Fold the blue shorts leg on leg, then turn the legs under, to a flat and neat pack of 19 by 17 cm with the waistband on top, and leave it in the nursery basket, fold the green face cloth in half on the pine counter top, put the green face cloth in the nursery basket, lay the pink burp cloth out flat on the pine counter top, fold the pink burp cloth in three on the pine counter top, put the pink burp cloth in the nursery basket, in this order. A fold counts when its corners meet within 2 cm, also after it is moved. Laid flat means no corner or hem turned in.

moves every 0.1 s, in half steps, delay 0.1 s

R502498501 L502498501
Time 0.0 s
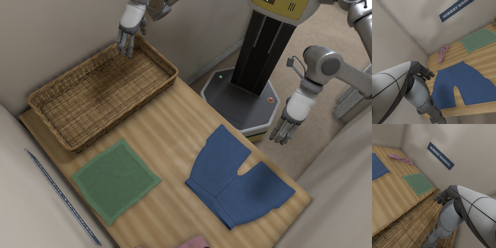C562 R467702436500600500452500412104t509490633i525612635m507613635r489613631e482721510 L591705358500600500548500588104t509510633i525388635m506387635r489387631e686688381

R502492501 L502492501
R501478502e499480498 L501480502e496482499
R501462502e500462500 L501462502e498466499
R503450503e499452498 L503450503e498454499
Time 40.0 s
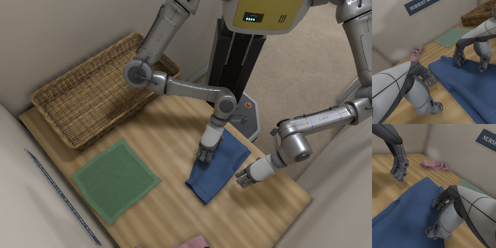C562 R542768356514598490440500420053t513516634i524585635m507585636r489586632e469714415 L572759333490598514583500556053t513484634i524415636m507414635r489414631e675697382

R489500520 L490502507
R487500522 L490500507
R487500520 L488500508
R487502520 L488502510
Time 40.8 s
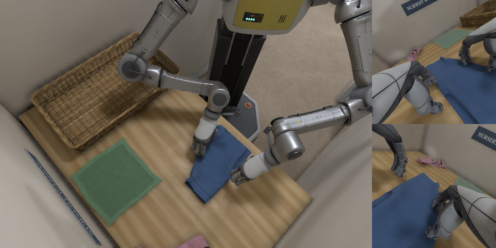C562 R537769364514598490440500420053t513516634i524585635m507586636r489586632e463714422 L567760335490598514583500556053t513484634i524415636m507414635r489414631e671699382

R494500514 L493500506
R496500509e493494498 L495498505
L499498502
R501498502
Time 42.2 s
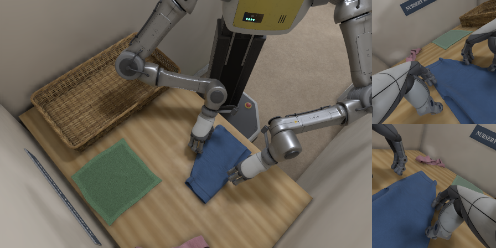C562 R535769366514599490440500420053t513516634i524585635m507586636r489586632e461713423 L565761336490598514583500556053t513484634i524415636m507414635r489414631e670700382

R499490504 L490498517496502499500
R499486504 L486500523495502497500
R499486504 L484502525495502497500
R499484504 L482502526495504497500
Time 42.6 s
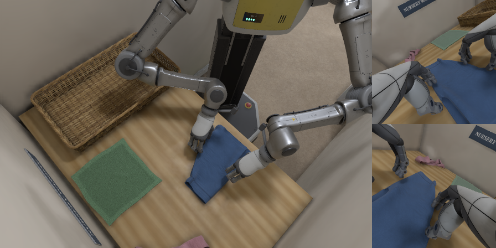C562 R535768366514599490440500420053t513516634i524585635m507586636r489586632e461713424 L563761338491599512583500555053t513484634i524415636m507414635r489414631e669702383

R499486504 L482504524495502497500
R499488504 L484506523495502497500
R499490504 L487508522495502497500
R501492502 L489510520
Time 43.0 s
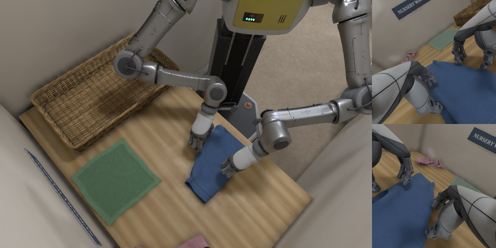C562 R534765367514599490440500420053t513516634i524585635m507586636r489586632e460712424 L560762343494599509584500554053t513484634i524415636m507414635r489414631e666705384

L490512515498502499500
L493514510
L494516510
L496518507
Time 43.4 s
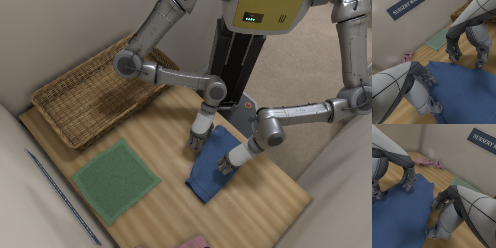C562 R534765367514599490440500420053t513516634i524585635m507586636r489586632e460712424 L557765346495600507585500553053t513484634i524415636m507414635r489414631e664707385

L497518505
L499518504
L501516504
L503510503
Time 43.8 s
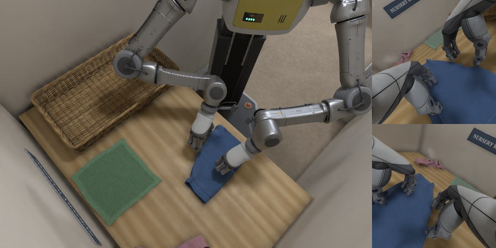C562 R534765367514599490440500420053t513516634i524585635m507586636r489586632e460712423 L556769347495600507585500553053t513484634i524415636m507414635r489414631e663710387

hold
hold
hold
L504498499t500500499
L505498496
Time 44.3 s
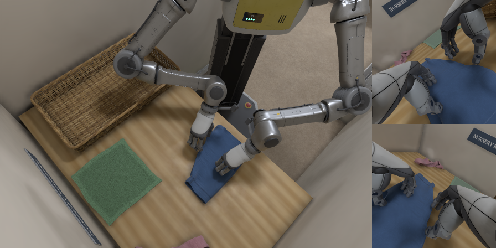C562 R534765367514599490440500420053t513516634i524585635m507586636r489586632e460712423 L556771347495600507585500553053t513484634i524415636m507414635r489414631e663710387

L505498496t500501499
L505500496t500501500
L507500496
L507498496
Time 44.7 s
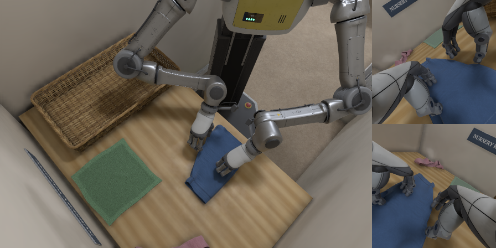C562 R534765367514599490440500420053t513516634i524585635m507586636r489586632e460712423 L557771346495600507585500553054t513484633i524415636m507414635r489414631e663710387

L507498496
L506498498
L506498498
L506498498
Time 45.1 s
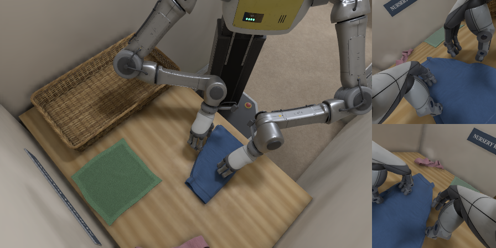C562 R534765367514599490440500420053t513516634i524585635m507586636r489586632e460712423 L558771345495600507585500553054t513485634i524415636m507414635r489414631e664709387

hold
hold
hold
R504498499501500502500 L502498499499498502500
R507498496502498506500 L504498499
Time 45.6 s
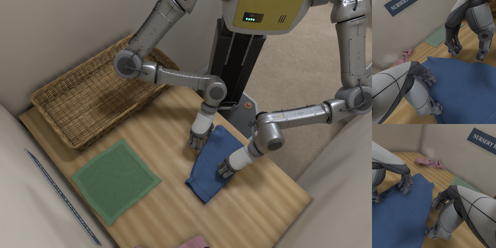C562 R534765367514599490440500420053t513516634i524585635m507586636r489586632e460712423 L559771344495600507585500553054t513485634i524415636m507414635r489414631e664709387

R510500493502498508500 L506498498499498504500
R512500492502500508500 L506496498497498505500
R510502493502500506500 L504492499
R510502493500498506500 L502490499
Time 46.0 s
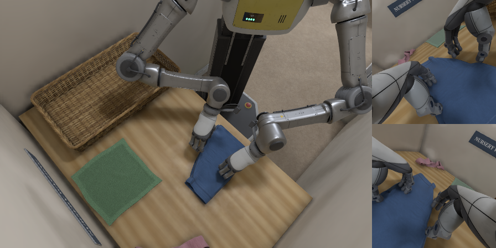C562 R535765365510599491441499419053t513516634i524585635m507586636r489586632e463713420 L559770344492600506584503554054t513485634i524415636m507414635r489414631e665710388

R509504493500498506500 L499486498
R507506496502500506500 L495484497
R504508499 L493490496
R502508499e502496493 L493500498
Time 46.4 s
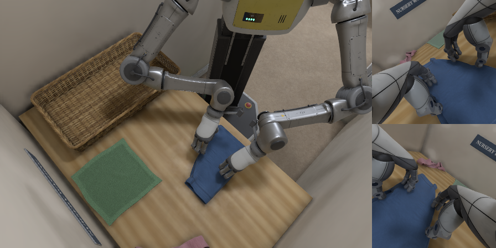C562 R537766364505600492442497419053t513516634i524585635m507586636r489586632e466714418 L559768343492600505584504554054t513485634i524415636m507414635r489414631e665709387

R501510502 L496508499
R501512502 L499512502
R501516504 L501514502
R501516502 L502512501t500499500
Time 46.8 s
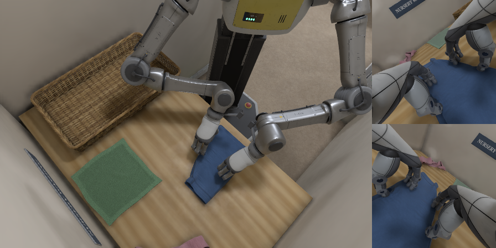C562 R537769364505600492442497419053t513516634i524585635m507586636r489586632e466714418 L558769342492600505584504554054t513485634i524415636m507414635r489414631e664710387

R501514502 L502510501
R499512504 L501508502
L501506502
hold
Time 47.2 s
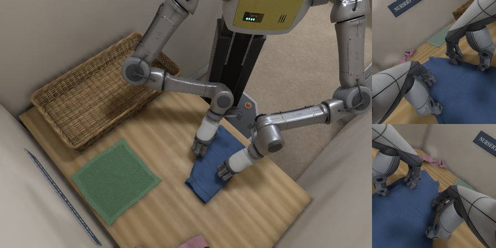C562 R537771364505600492442497419053t513516634i524585635m507586636r489586632e467715419 L558772342492600505584504554054t513484634i524415636m507414635r489414631e663711388

Lm499500500
Lt500500501
Rt500502500i500499500m500499500r500499500 Lt500499501i500501500m500501500r500501500
Rt501505500i500496500m500495500r500495500 Lt501496500i500505500m500504500r500504500
Rt501508500i500492500m500492500r500492500 Lt501492500i500508500m500508500r500508500
Rt502511500i500490500 Lt502489500i500506500m500510500r500510500
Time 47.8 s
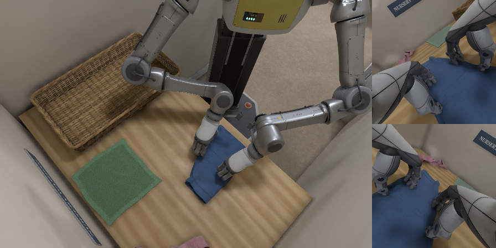C562 R537772364506600493442497419051t513517634i524584635m507584636r489585632e466715419 L558772342493600505584503554052t513484634i524416636m507416635r489415631e663710388

Rt501505500i500495500m500494500r500495500 Li500506500m500505500r500505500
Rt501504500i500496500m500495500r500495500 Lt501496500i500505500m500505500r500504500
Rt501505500 Lt501495500
Lt501489498i500506499m500504499r500505500
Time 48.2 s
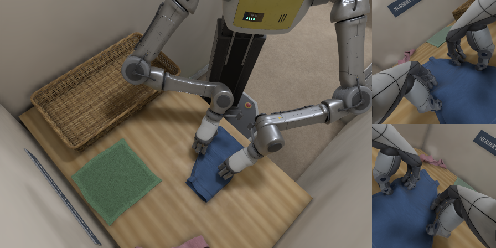C562 R537772364506600493442497419037t514522634i524575635m507576636r489576632e466715419 L558772342492600505584504554037t514477634i525424636m507423635r489424631e663710388

Rt500505499i500498499m500498499r500498500 Lt502474493i499514496m500507498r500506500
Rt502518496i499490498m500494498r500495500 Lt503468489i498518494m500510497r500506500
Rt503529491i499484496m499491497r500493500 Lt501481494i499511497m500507498r500505500
Rt502523493i499488497 Lt499498500i500503500m500503500r500504500
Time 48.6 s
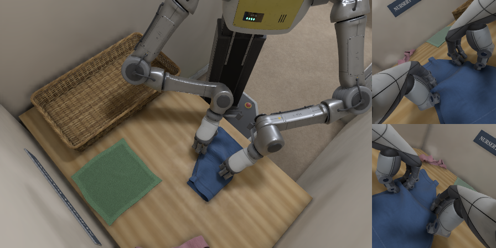C562 R537772364506600493442497419027t515528634i524571635m507572635r489572632e466715419 L558772342492600505584504554006t518456629i524436633m507431633r489430631e663711388

Rt500508498i500494499m500496500r500495500 Lt498504502i500502500m500501501r500504500
Rt498498502i500498500m500499501r500496500 Lt498506502i500501500r500504500
Rt498495502i500499500r500496500 Lt498506503i500500501
Rt498495502i500499500r500496500 Lt498505502i501499501m500500501r500502500
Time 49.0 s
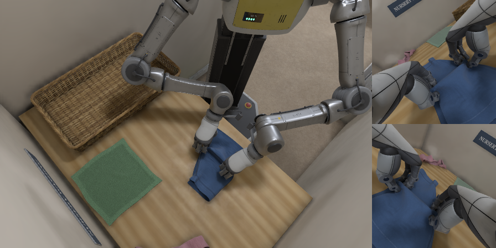C562 R537772364505600492442497419006t518543630i524564634m506566634r489565632e466715419 L558772342492600505584504554008t517459631i524436634m507433634r489435631e663711388

Rt498495502i500500501m500499501 Lt499504502r500502500
Rt499495502i500501501 Lr500502500
Lt499503501m500500501r500502500
Rm500499500r500499500
Rt499496501 Lt499503501i500499501
